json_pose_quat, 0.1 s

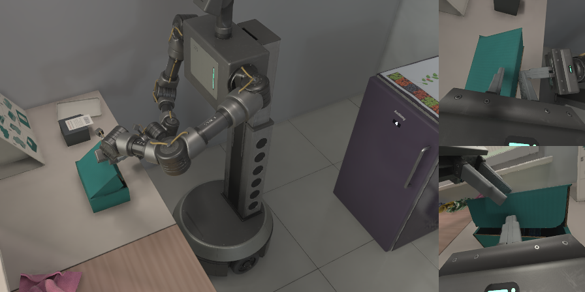R 516 -45 124, 97 21 -15, 21 -98 -1, 0. L 553 -30 172, -4 -61 -79, -100 6 0, 32. Base. Camera 854 1274 1457, -39 -61 -69, -86 51 3
{"right": {"position": [0.516, -0.045, 0.124], "rotation": [0.072, -0.756, -0.079, -0.646], "gripper": 0.000}, "left": {"position": [0.553, -0.030, 0.172], "rotation": [0.235, 0.648, -0.689, 0.223], "gripper": 0.032}, "base": [0.000, 0.000, 0.000]}

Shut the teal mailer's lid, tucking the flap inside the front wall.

{"right": {"position": [0.522, -0.046, 0.104], "rotation": [0.072, -0.757, -0.080, -0.645]}, "left": {"position": [0.546, -0.030, 0.162], "rotation": [0.236, 0.648, -0.690, 0.222]}}
